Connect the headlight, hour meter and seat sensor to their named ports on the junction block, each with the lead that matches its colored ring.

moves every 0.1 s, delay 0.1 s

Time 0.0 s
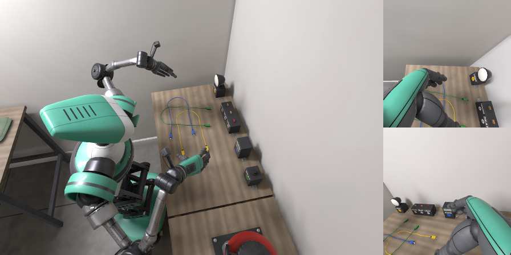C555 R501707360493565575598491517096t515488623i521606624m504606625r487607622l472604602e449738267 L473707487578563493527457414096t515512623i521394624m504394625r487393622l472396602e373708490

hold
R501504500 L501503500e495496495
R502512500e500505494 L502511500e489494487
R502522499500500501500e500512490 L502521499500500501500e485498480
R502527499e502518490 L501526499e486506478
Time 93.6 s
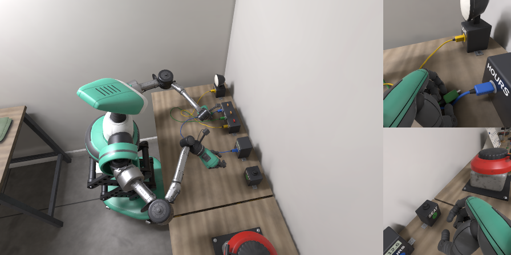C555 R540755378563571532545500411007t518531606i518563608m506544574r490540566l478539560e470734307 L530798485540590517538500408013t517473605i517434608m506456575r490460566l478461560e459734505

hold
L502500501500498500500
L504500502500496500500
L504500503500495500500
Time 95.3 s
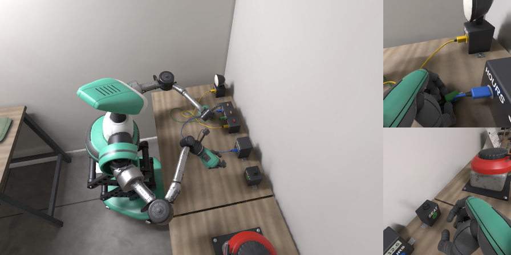C555 R540755378563571532545500411007t518531606i518563608m506544574r490540566l478539560e470734307 L532798486539590520545500410006t517469606i518440608m506456574r490460566l478461560e460735503

Lt502486493i503514491m501500497l501499497
Lt502486493i502515491m501500497r500500497
Lm500500497r500500497l501500497
Lt502486493m500500497l500500498
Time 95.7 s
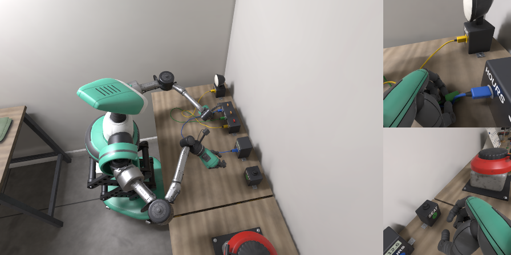C555 R540755378563571532545500411007t518531606i518563608m506544574r490540566l478539560e470734307 L532798486539590520545500410004t518468606i518441609m507456570r490460563l479460557e460735503

Lm500500497r500500497l500500498
Lm500500497l500500498
hold
Lm500500497r500499497l500499498
L499496501
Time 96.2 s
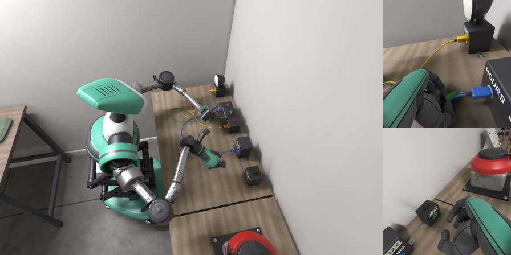C555 R540755378563571532545500411007t518531606i518563608m506544574r490540566l478539560e470734307 L532798486539590520545500410004t518468607i518441609m506456566r490460559l479460554e460735503

L499490502
L497482502m500499498r500499499l500499499e498487504
L495476501e497479505
L490473500e495474507
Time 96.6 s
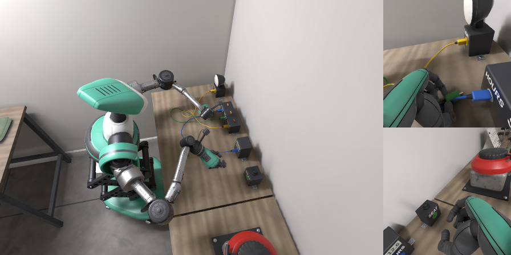C555 R540755378563571532545500411007t518531606i518563608m506544574r490540566l478539560e470734307 L531795487539590520544500410004t518468607i518441609m507456564r490459557l478459552e460733504

L485475498t501485492r499499499e493474508
L482479497e492476508
L481483496e493476505
L484488496e494479503
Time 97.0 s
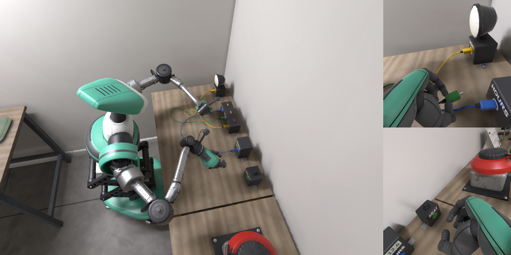C555 R540755378563571532545500411007t518531606i518563608m506544574r490540566l478539560e470734307 L526785486539590520544500410004t518468607i518441609m507455563r490458556l478459551e457723507

L488491497e495486503
L492495498e497493502
Le498495501
hold
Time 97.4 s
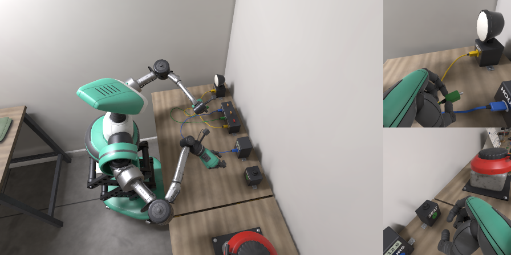C555 R540755378563571532545500411007t518531606i518563608m506544574r490540566l478539560e470734307 L521781485539590520545500410004t518468607i518441609m507455563r489458556l478458551e455717508

hold
hold
hold
B500500499
B500497492
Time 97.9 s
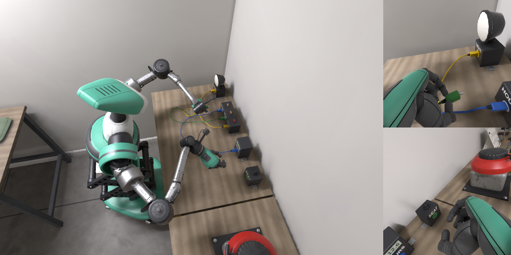C555 R540755378563571532545500411007t518531606i518563608m506544574r490540566l478539560e470734307 L521781485539590520545500411004t518468607i518441609m507455563r489458556l478458551e455716508

B500491479
B501485463
B501479449
B501474437
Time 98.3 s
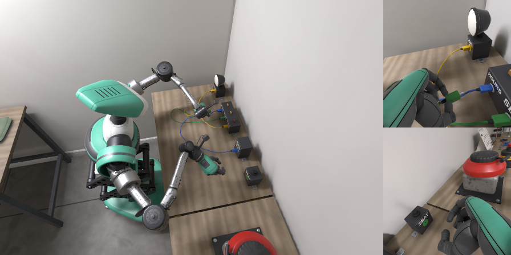C555 R538755364565571527539500408007t518531606i518563608m506544574r490540566l478539560e465734300 L526781472540590517538500408004t518468607i518441609m507455563r489458556l478458551e461716501

B500470428
B500469422
B500468421
B500469423
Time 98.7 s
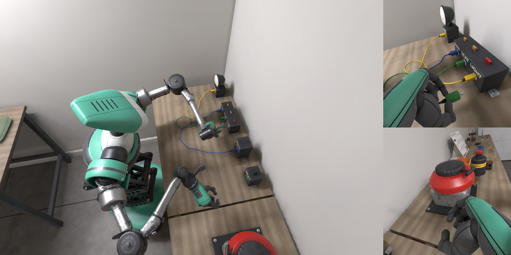C555 R528755323569571514520500402007t518531606i518563608m506544574r490540566l478539560e445734276 L539781431543590509519501402004t518467607i518441609m507455563r489458556l478458551e479716475

B500471430
B500475438
B500480451
B500486464
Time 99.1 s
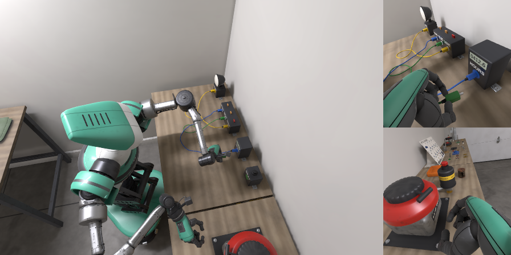C555 R511755287571571501501500400007t518531606i518563608m506544574r490540566l478539560e419734256 L542781391544590501500501400004t518467607i518441609m507455563r489458556l478458551e492716444

B500493481
hold
hold
hold
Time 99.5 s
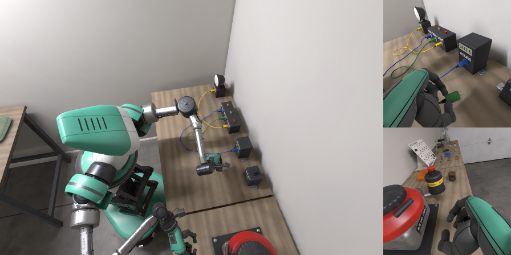C555 R506755279571571498497500400007t518531606i518563608m506544574r490540566l478539560e410734251 L541781381544590499495501400004t518467607i518441609m507455563r489458556l478458551e495716433

hold
hold
hold
hold
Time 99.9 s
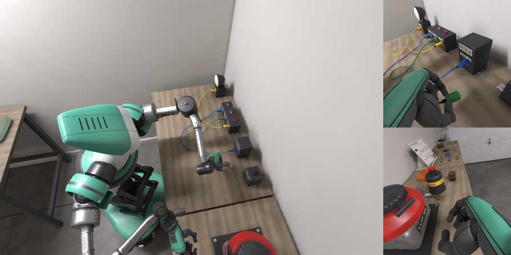C555 R506755279571571498496500400007t518531606i518563608m506544574r490540566l478539560e410734251 L541781382544590498495501400004t518467607i518441609m507455563r489458556l478458551e495716434

hold
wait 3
L500500500
L502505497500501500500e500498495
L504511494500502500500e500497490
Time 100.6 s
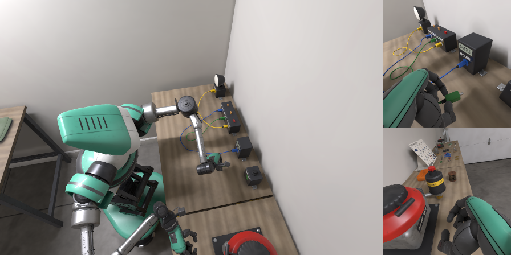C555 R506755279571571498496500400007t518531606i518563608m506544574r490540566l478539560e410734251 L541781382544590498495500400004t518467607i518441609m507455563r489458556l478458551e495716433

L507517492500503500500e501501487
L509521490500504500500e502507487
L509524491500504500500e502510489
L507525492500504500500
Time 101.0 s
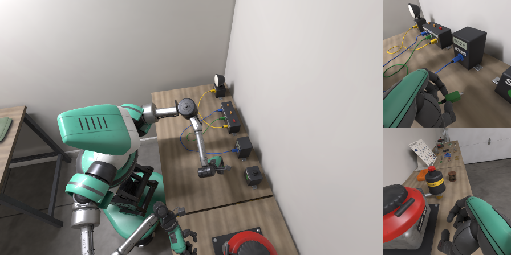C555 R506755279571571498496500400007t518531606i518563608m506544574r490540566l478539560e410734251 L544787379543590497492501400004t518467607i518441609m507455563r489458556l478458551e496717429

L504521495
L501518498
L500511500
L500506500t501489494i502512493
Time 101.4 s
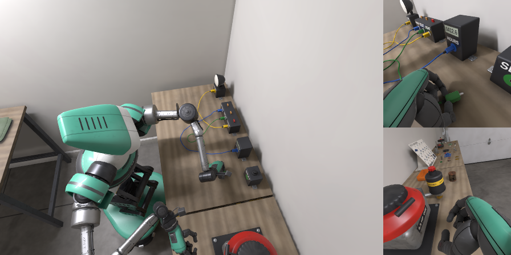C555 R506755279571571498496500400007t518531606i518563608m506544574r490540566l478539560e410734251 L546796376543590496488501401004t518467607i518441609m507455563r489458556l478458551e496721426

L500502500t501496498i501504498
Lt500501500i500499500
Lt500502500
Lt500503500i500498500
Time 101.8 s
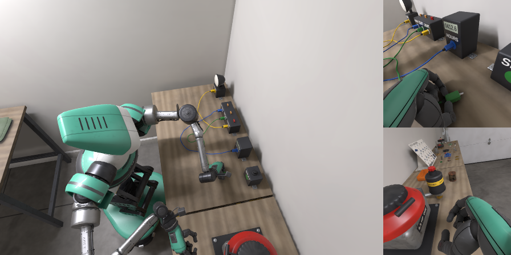C555 R506755279571571498496500400007t518531606i518563608m506544574r490540566l478539560e410734251 L546798376543590496488501401005t518468607i518441609m507455563r489458556l478458551e496722425

Lt500503500i500498500
Lt500504500i500496500
hold
Lm500500501r500500501
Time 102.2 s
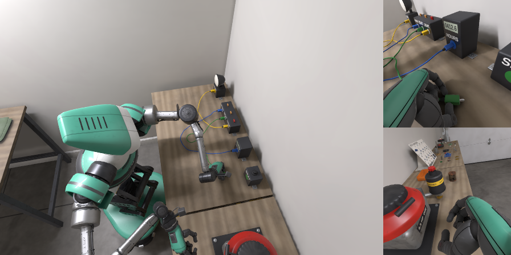C555 R506755279571571498496500400007t518531606i518563608m506544574r490540566l478539560e410734251 L546798377543590496488501401010t518471607i518438609m507455563r489458556l478458551e496722425

Lt500499500i500498499m500501505r501502503l500501504
L499500500t500498500m500502507r500502506l500501503
L496501500500498500500m500501509r500501504l501503504
L494503500500496500500r500500503l501501504
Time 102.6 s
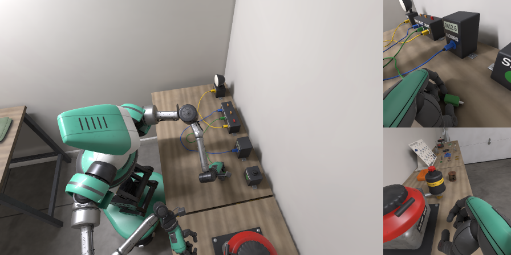C555 R506755279571571498496500400007t518531606i518563608m506544574r490540566l478539560e410734251 L546798377543590495488501401012t518472607i518435608m507457567r490459559l478459554e496722425

L493504500i500501500m500499504r500500502l501501504
L495504500r500500502
L497503500m500500501r500500502l500500502
Lt499500500r500500502
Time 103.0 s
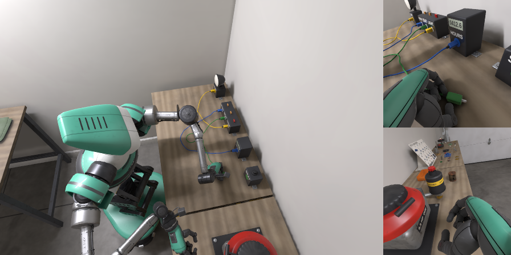C555 R506755279571571498496500400007t518531606i518563608m506544574r490540566l478539560e410734251 L544799377544590497492501400011t518471607i518435608m506456573r490460563l479461558e497723425

Li499500500r500500502
hold
Lt498500500r500500501
L499501501500503500500
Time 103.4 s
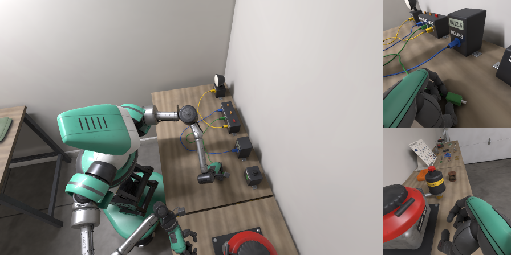C555 R506755279571571498496500400007t518531606i518563608m506544574r490540566l478539560e410734251 L544799377544590497492501400010t518471606i518435608m507457574r490460565l478461559e497723425

L499499501500507500500
L499498502500512500500t498500500
L499498503500517500500i500499500
L500498504500521500500t500501500
